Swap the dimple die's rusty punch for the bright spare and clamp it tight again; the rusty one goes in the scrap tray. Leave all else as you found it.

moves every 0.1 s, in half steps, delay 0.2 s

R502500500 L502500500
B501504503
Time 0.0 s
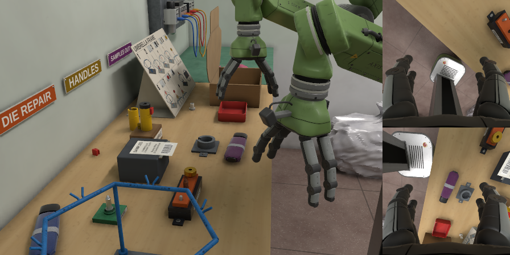C524 R536580491500600491401499488126t518426647i518574647m482574647r482426647e608540514 L543586394490599503452493588126t518574647i518426647m482426647r482574647e619544418

B504516512
B507531524
R499498490 L499502490 B509543533
B510549538
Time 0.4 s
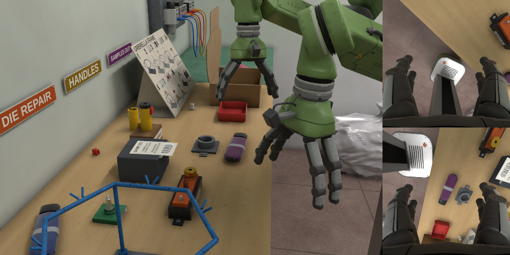C524 R535580486500600490401498485126t518426647i518574647m482574647r482426647e607540511 L544586390490600502450494586126t518574647i518426647m482426647r482574647e619544415

B511550539
B510546536
B507535528
B504521517
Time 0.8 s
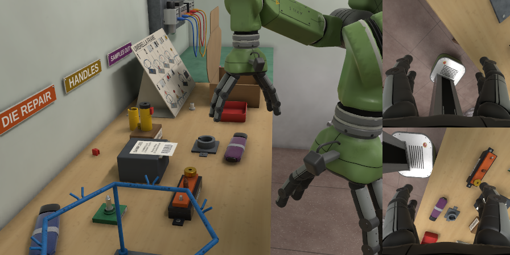C524 R530580456501600492403499476126t518426647i518574647m482574647r482426647e599539488 L549587360490600502442493581126t518574647i518426647m482426647r482574647e621544394

hold
hold
hold
hold
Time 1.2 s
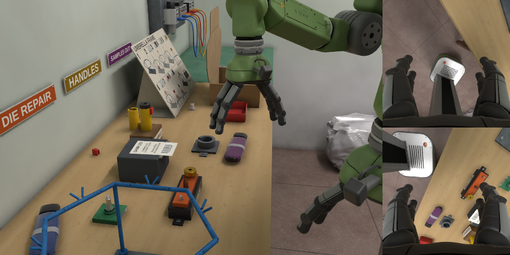C524 R530580440501600492405499470126t518426647i518574647m482574647r482426647e597539476 L554586346490599501437492578126t518574647i518426647m482426647r482574647e624544383

hold
hold
hold
hold
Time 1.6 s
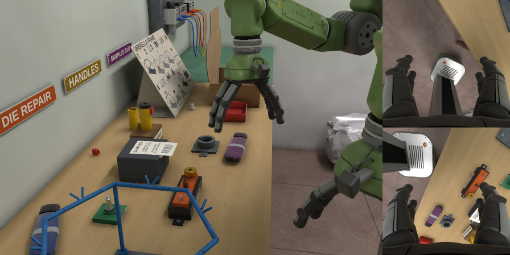C524 R529580441501600491405499470126t518426647i518574647m482574647r482426647e596539476 L553586347490600501437493578126t518574647i518426647m482426647r482574647e624544384

hold
hold
R491504506500502500500t500504500i500496500m500496500r500504500 L496498499
R479510505502506500500t500510500i500490500m500490500r500510500 L490500492
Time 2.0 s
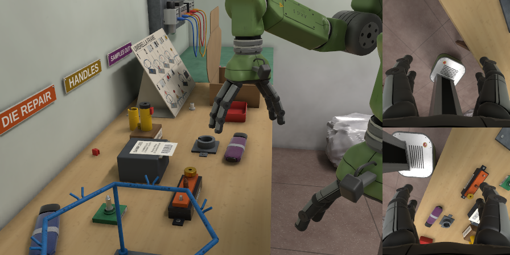C524 R530580440501600492405499470126t518426647i518574647m482574647r482426647e596539476 L553586346490599501437493578126t518574647i518426647m482426647r482574647e624544383

R471512507502508501500t500512500i500489500m500489500r500511500 L482500488
R471512507502508501500t500510500i500489500m500489500r500511500 L475500484
R470514510502508501500t500507500i500489500m500489500r500511500 L468498481
R470514512502510501500t500505500i500489500m500489500r500511500 L464498480
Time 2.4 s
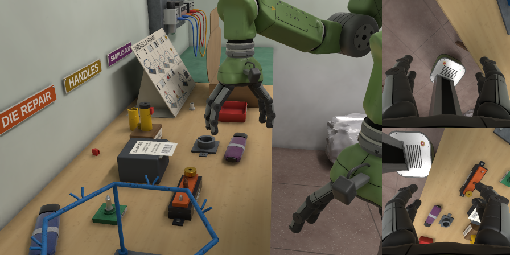C524 R525582442501600493403499474109t518437647i518563647m482563647r482437647e593540475 L550586345490600501437493578126t518574647i518426647m482426647r482574647e621544382

R470512512502510500500t500505500i500489500m500489500r500511500 L462498479
R471512509502508500500t500506500i500489500m500489500r500511500 L463498478
R471514509502508501500t500507500i500489500m500489500r500511500 L468498479
R471514509502508501500t500508500i500489500m500489500r500511500 L473498482
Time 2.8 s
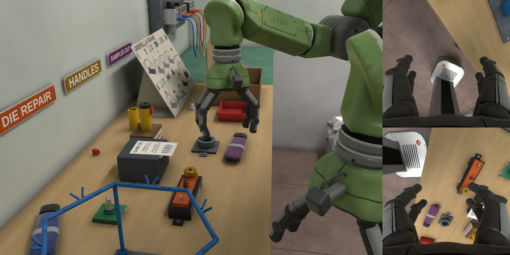C524 R518585444501600494402500481089t518445647i518550647m482550647r482450647e588542473 L542586340490600501437493578126t518574647i518426647m482426647r482574647e614544377

R471512509502508501500t500509500i500489500m500489500r500511500 L481498489
R470512512502508501500t500509500i500488500m500488500r500512500 L488498493
R472514511502508501500t500509500i500488500m500488500r500512500
R471516509502508501500t500510500i500487500m500487500r500513500
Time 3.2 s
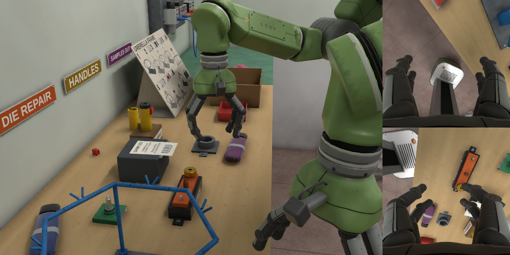C524 R511589446500600496401500487065t518455647i518536647m482536647r482464647e583542472 L536586337490600501437493578126t518574647i518426647m482426647r482574647e607544374

R471516509502508500500t500512499i500488499m500488499r500512499
R471516509502508500500t500512499i500494499m500494499r500506499
R473518509502508501500t500512500i500495500m500495500r500505500
R477522508502508501500t500506500i500499500m500499500r500501500
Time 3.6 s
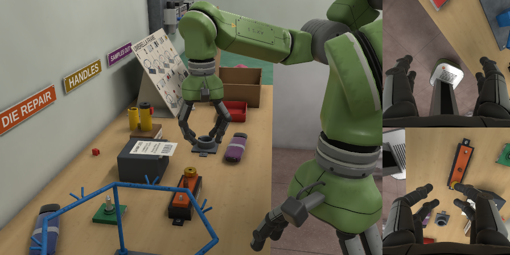C524 R504592448501600498400500493037t518469647i518522647m482522647r482478647e578543471 L536586337490600501437493578126t518574647i518426647m482426647r482574647e607544373

R479524507502506501500t500508498i500483495m500483495r500517495
R481526507500506502500t500502500i500499500m500499500r500501500
R487526505t500505499i500494498m500494498r500506498
R495522503t500517494i500481491m500481491r500519491
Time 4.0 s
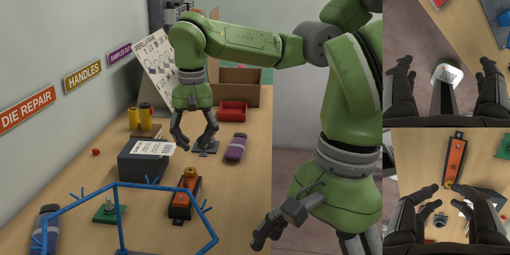C524 R499598450500600500400500498017t518480646i518513645m482513645r482487645e573544470 L536586337490600501437493578126t518574647i518426647m482426647r482574647e607544373

R499512502t500501500i500505501m500505501r500495501
Rt500496503
R502498501i500514505
Rt500497501
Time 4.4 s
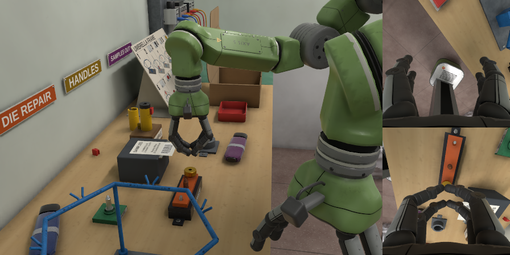C524 R497602450500600499400500499006t518487644i518508643m482510644r482490644e572545470 L536586337490600501437493578126t518574647i518426647m482426647r482574647e607544373

Rm500502501r500498501
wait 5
L502498501
R502498501
hold
hold
hold
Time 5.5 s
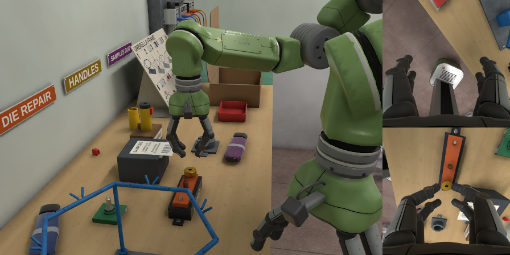C524 R498601451500600499400500499020t518482646i518518646m482519647r482481647e572545470 L536586337490600501437493578126t518574647i518426647m482426647r482574647e607544373

R502514500502502500500
R502528501
R500538502
R500544502
R500542502
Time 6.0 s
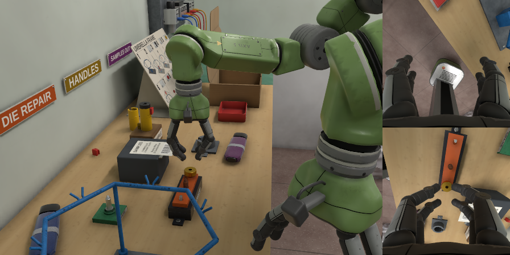C524 R498604450500600500400500500021t518482646i518518646m482519647r482481647e572546470 L536586337490600501437493578126t518574647i518426647m482426647r482574647e607544373

R500538502
R502530501
R502520500
R502510501
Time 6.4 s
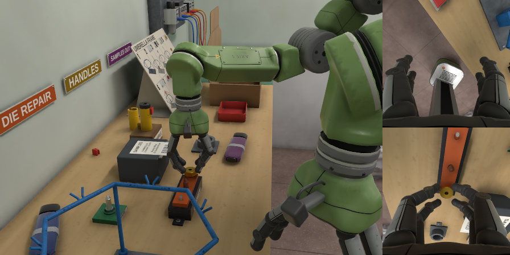C524 R497614451500600500400500500021t518482646i518518646m482519647r482481647e572548470 L536586337490600501437493578126t518574647i518426647m482426647r482574647e607544373

hold
hold
hold
Rt500504500i500496500m500495500r500505500
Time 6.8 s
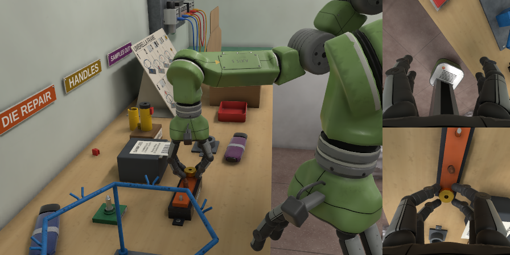C524 R497617451500600500400500500021t518482646i518518646m482519647r482481647e572548470 L536586337490600501437493578126t518574647i518426647m482426647r482574647e607544373

hold
Rt500504500i500495500m500495500r500505500
Rt500504500i500495500m500495500r500505500
Rt500504500i500496500m500496500r500504500
Rt500502499i500497498m500496498r500504498
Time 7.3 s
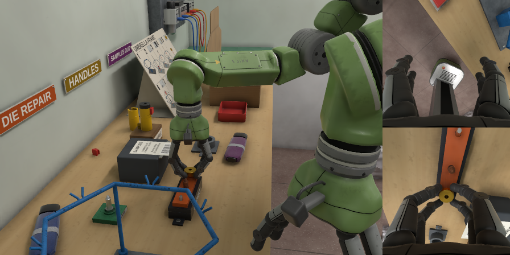C524 R497617451500600500400500500014t518485646i518515646m482515647r482485647e572548470 L536586337490600501437493578126t518574647i518426647m482426647r482574647e607544373

Rt500506497i500490495m500489495r500510495
Rt500510495i500484492m500483492r500517492
R502498500500486500500t500511495i500483492m500483492r500516492
R502498500500464500500i500483492m500484492r500516492
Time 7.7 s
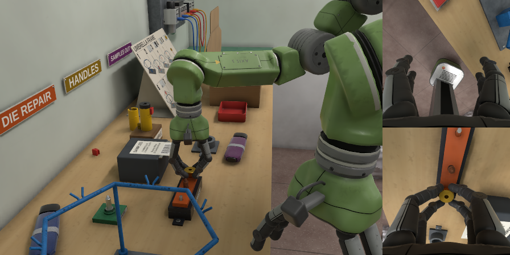C524 R497617451500600500400500500008t518488646i518512646m482512646r482489646e572548470 L536586337490600501437493578126t518574647i518426647m482426647r482574647e607544373

R502496500500438500500t499509496
R504496499500412500500m500486493r500515493
R504496499500396500500
R504496499500390500500i500483493
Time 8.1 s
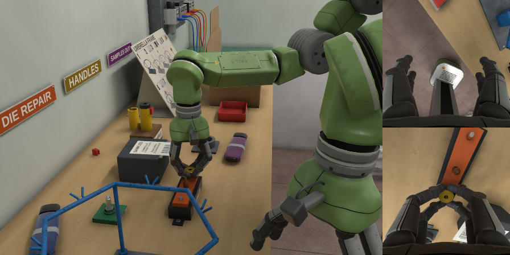C524 R497617451500600500402500482001t519492644i518509645m482506644r482493644e572548470 L536586337490600501437493578126t518574647i518426647m482426647r482574647e607544373

R504496499500388500500e496486499 Le498502499
R504496499500388500500
R504496501500390500500 L504498499
R504496501500390500500
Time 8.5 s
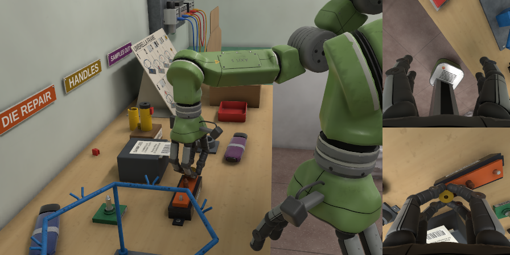C524 R497617451500600500450500413000t519493644i518509645m482506644r482493645e572547470 L536586337490600501437493578126t518574647i518426647m482426647r482574647e607544373

R504496501500390500500
R502496501500390500500
R502496501500390500500
R502496501500390500500
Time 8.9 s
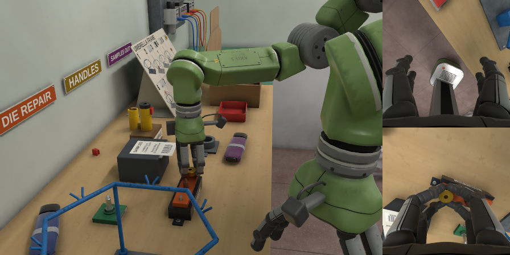C524 R497617451500600500530500404000t519493644i518508645m482506644r482493645e572545470 L536586336490600501437493578126t518574647i518426647m482426647r482574647e607544373

R502496501500390500500
R502496501500388502500
R502496501500390502500
R502496501500390500500
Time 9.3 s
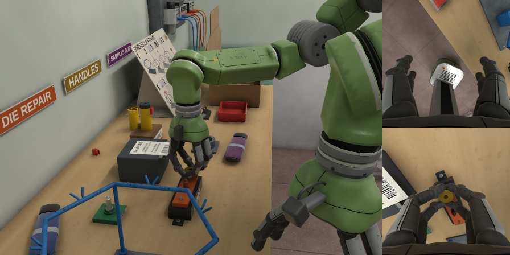C524 R497617451501600500590499456000t519493644i518508645m482506644r482493645e571543470 L536586336490600501437493578126t518574647i518426647m482426647r482574647e607544373

R500496502500390500500
R500496500500390500500
R502496500500390500500
R502496500498390500500
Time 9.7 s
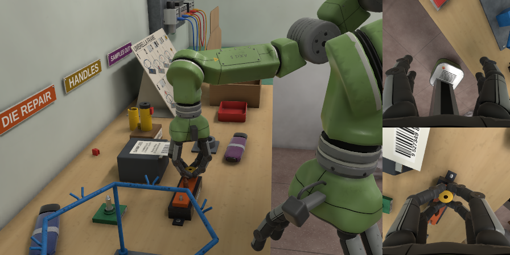C524 R498617451501600500593499536000t519493644i518508645m482505644r482493645e571542470 L536586337490600501437493578126t518574647i518426647m482426647r482574647e607544373

R502496500498388500500
R502496500500390500500
R502496500500390500500
R502496500500390500500
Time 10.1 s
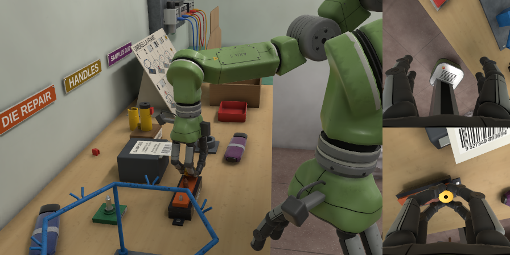C524 R497617451501600500537500593000t519493644i518508645m482506644r482493645e571540470 L536586337490600501437493578126t518574647i518426647m482426647r482574647e607544373

R502496500500402500500
R502496500500422500500
R502496500500450500500
R502496500500478500500
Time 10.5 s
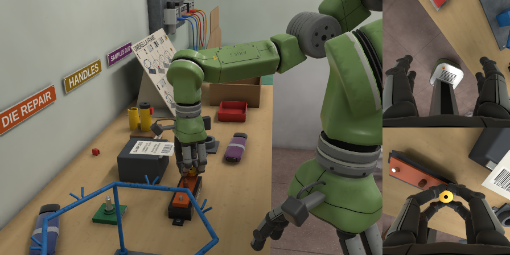C524 R497617451500600501461500592000t519493644i518508645m482506644r482493645e571539470 L536586337490600501437493578126t518574647i518426647m482426647r482574647e607544373

hold
hold
R504496499500504500500t499509496m500486493r500516492
R504496499500512500500t499504498i500490495m500492496r500510496
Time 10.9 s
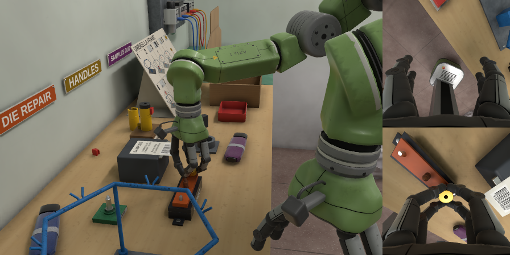C524 R497617451500600501441500581000t519493644i518508645m482506644r482493645e571538470 L536586337490600501437493578126t518574647i518426647m482426647r482574647e607544373

R502496500500530500500t499495501i500501499m500503500r500498500
R502496500500550500500t499490502i500509501m500511502r500490502
R502496500500574500500t499490502i500510501m500512502r500488502
R502498500500594500500t500491502i500510502m500512502r500488502
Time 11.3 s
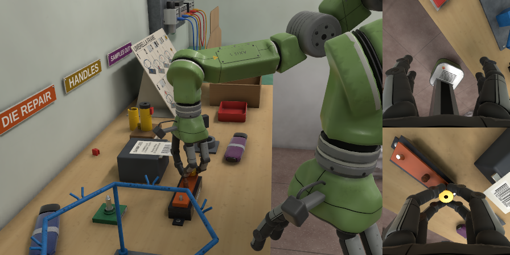C524 R497616451500600501446500584001t519492645i518509645m482507645r482493645e571538470 L536586337490600501437493578126t518574647i518426647m482426647r482574647e607544373

R502500501500604500500t500497501i500504501m500506501r500495501
R502500501500606500500m500501500r500499500
R502500501500606500500i500499500
R502500501500606500500
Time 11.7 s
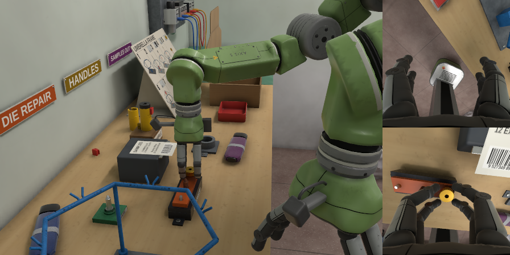C524 R497616451501600500512500599023t518480647i518520647m482520647r482480647e571540470 L536586336490599501437493578126t518574647i518426647m482426647r482574647e607544373

R500498502500604502500
R502498500500604502500
R504500499500606500500
R502500500500606500500
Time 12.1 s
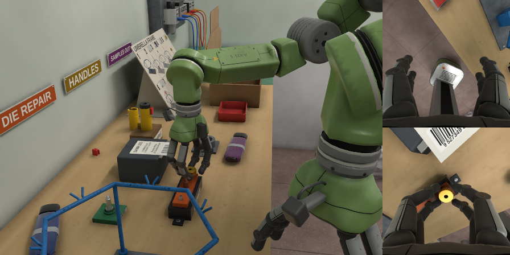C524 R497616451500600500579500562022t518481647i518519647m482519647r482481647e571542470 L536586337490600501437493578126t518574647i518426647m482426647r482574647e607544373

R500498502500604500500
R500498502500604500500
R500498502500606500500
R502500500500606500500
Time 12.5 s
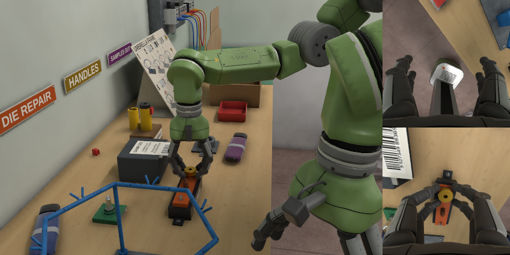C524 R498616451500600500599500488022t518481647i518519647m482519647r482481647e572544470 L536586337490600501437493578126t518574647i518426647m482426647r482574647e607544373

R502500500500606500500
R502498500500606500500
R502498501500604500500
R502500501500604500500
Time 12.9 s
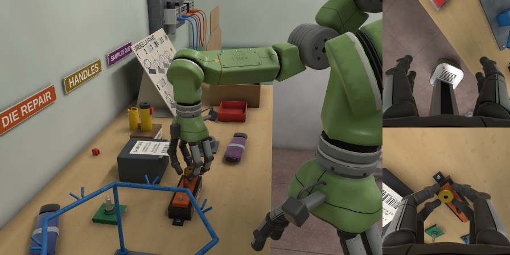C524 R497616451500600500569500428022t518481647i518519647m482519647r482481647e572546470 L536586337490600501437493578126t518574647i518426647m482426647r482574647e607544373

R500500502500606500500
R500498502500606502500
R502498501500604502500
R502498500500604500500
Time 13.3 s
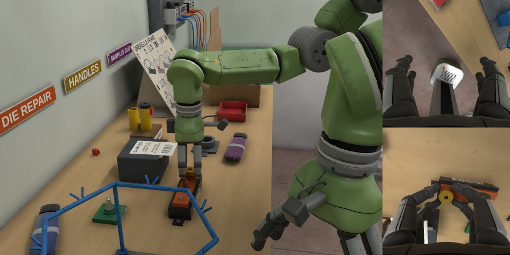C524 R497616451500600500488500401022t518481647i518519647m482519647r482481647e572547470 L536586337490600501437493578126t518574647i518426647m482426647r482574647e607544373

R502500500500606500500
R500498500500602500500
R502498501500584500500
R502498501500564500500
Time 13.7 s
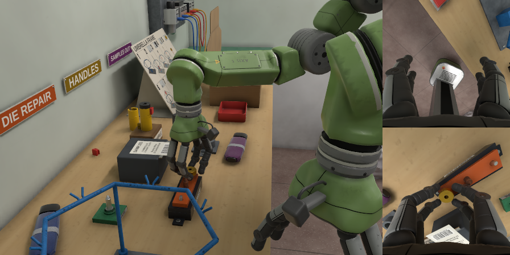C524 R497616451500600501421501438022t518481647i518519647m482519647r482481647e572549470 L536586337490600501437493578126t518574647i518426647m482426647r482574647e607544373

R502498501500536500500
hold
hold
R500500500
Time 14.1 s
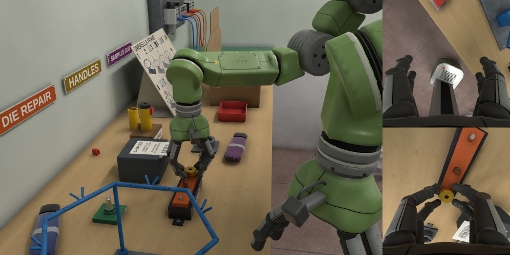C524 R498616451501600501402501480022t518481647i518519647m482519647r482481647e572549470 L536586337490600501437493578126t518574647i518426647m482426647r482574647e607544373

Re500486498
hold
hold
Rt500504500i500496500m500497500r500503500
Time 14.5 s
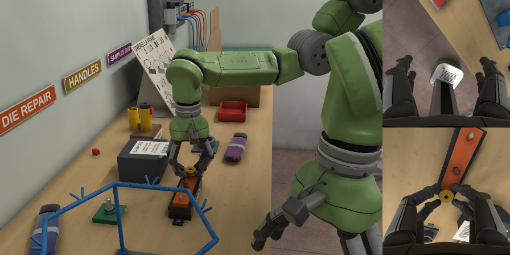C524 R497616451501600501402501482022t518481647i518519647m482519647r482481647e571549470 L536586337490600501437493578126t518574647i518426647m482426647r482574647e607544373

Rt500506500i500494500m500495500r500505500
Rt500506500i500494500m500495500r500505500
Rt500505500i500495500m500495500r500506500
Rt500503499i500496499m500497499r500504499
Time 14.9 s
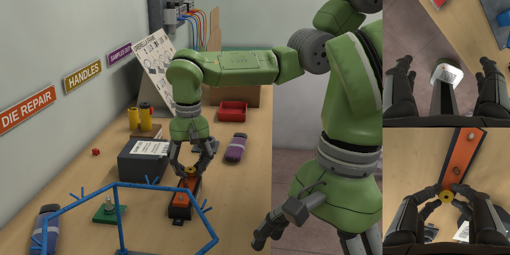C524 R497616451501600501402501482018t518483647i518517647m482518647r482482647e571548470 L536586337490600501437493578126t518574647i518426647m482426647r482574647e607544373

Rt500508497i500489496m500490496r500510496
R502498501500496502500t500500499i500499500m500498500r500502500
R502498501500476500500t500499500i500501500
R502498501500452500500m500499501
